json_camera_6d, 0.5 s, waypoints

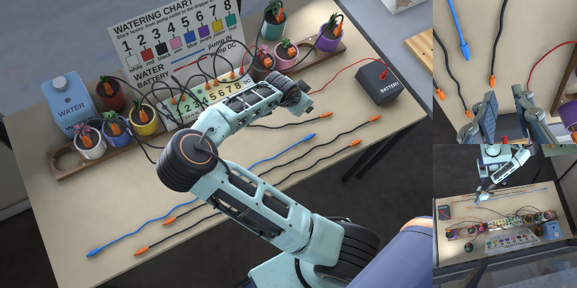R 268 -121 1203, 42 4 91, -62 -71 32, 24. Base. Camera 1200, -1 -40 -92
{"arm": {"position": [0.268, -0.121, 1.203], "rotation": [-0.659, 0.700, 0.277, -0.623, -0.714, 0.320], "gripper": 0.024}, "base": [0.000, 0.000, 0.000]}

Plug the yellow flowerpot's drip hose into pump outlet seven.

{"arm": {"position": [0.348, -0.109, 1.297], "rotation": [-0.660, 0.511, 0.551, -0.346, -0.857, 0.381], "gripper": 0.024}, "base": [0.000, 0.000, 0.000]}
